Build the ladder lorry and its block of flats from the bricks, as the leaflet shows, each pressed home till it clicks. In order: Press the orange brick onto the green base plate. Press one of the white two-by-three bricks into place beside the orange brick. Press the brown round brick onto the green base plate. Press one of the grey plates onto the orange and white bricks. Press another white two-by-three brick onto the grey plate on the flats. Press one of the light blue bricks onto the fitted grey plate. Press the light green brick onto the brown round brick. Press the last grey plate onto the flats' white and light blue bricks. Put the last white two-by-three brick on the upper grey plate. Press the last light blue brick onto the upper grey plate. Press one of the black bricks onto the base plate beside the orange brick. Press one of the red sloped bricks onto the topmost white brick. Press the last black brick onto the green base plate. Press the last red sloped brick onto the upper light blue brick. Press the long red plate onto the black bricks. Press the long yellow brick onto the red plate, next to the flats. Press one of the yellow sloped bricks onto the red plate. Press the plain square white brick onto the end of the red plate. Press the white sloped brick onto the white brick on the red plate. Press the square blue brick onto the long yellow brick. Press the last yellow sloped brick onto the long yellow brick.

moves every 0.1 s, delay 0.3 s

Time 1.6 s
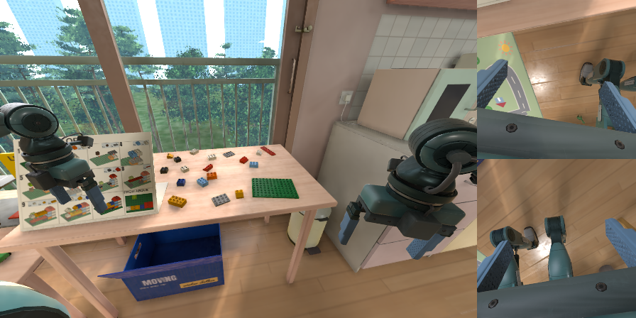C528 R569575298500600501597500477110e628531252 L402574323500600500597500477110e377511253 E514529

hold
L499495500500499500500
L498486499500497500500
L497475498500494500500
L495465498500491500460
L494460498500490500460
L494459497500490500461
L495466497500491500500
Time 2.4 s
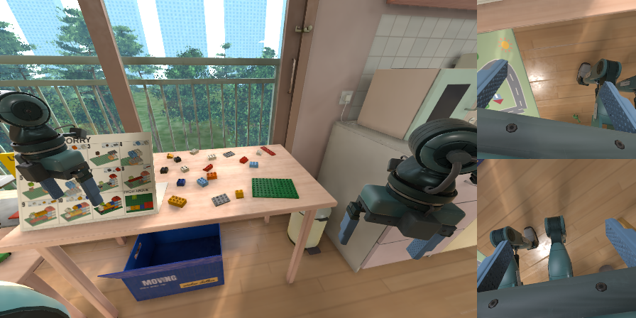C528 R569575298500600501597500477110e628531252 L401564322500600500599500485101e378508251 E514529

L496474498500493500500e508487497
L497483499500496500500
L498490500500498500500
L499495500500499500500
hold
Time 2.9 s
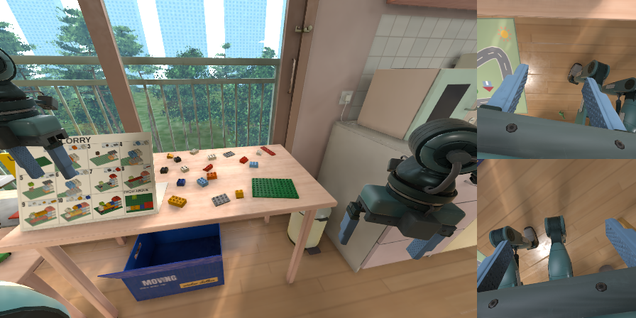C528 R569575298500600501597500477110e628531252 L398548321500600500600500499062e382501249 E514529

hold
hold
B504500497
B513500487
B526499475
B539497462
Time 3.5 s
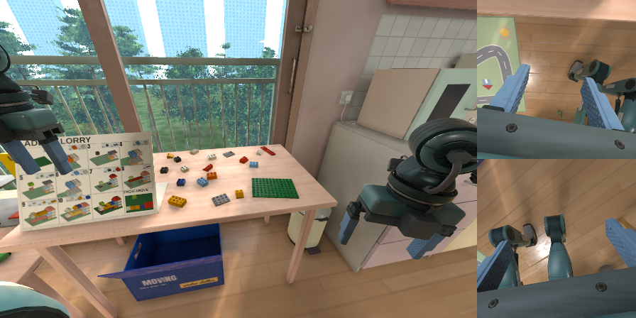C528 R569574298500600501597500477110e628531252 L398547321500600500600500500062e382501249 E514529

B551496452
B559495444
B564495439
B566495437
B564495438
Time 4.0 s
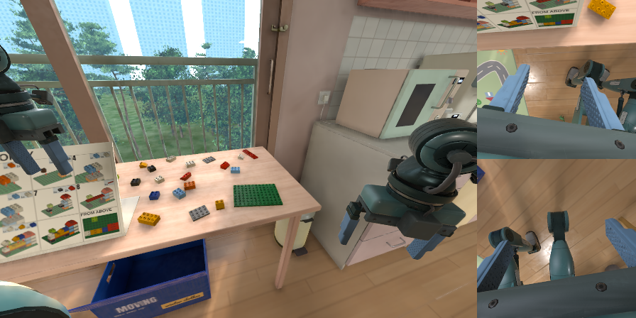C528 R569574298500600501597500477110e628531252 L398547321500600500600500500062e382501249 E514529

B560495442
B554495448
B544496457
B533498468
B520499480
